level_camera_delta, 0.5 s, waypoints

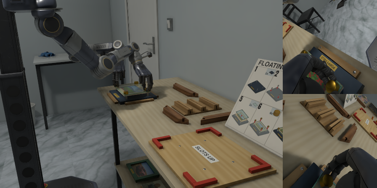R 10 403 1465, 0 100 0, 53 0 -85, 17, tips 13 31 124, 23 63 125, 6 62 125, -10 41 58, -22 41 52. L -167 402 1596, 0 100 0, 4 0 100, 17, tips 16 -32 123, 24 -64 125, 6 -64 125, -10 -42 57, -21 -41 51. Base. Camera 463, -1 28 96, 100 5 0

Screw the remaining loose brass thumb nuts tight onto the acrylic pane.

R500499501500522500485t507522492i498488496m500490496r499502498l500501499 L500499500500522500485t500485495i499507498m500509496r500499499l500500500 B500500500
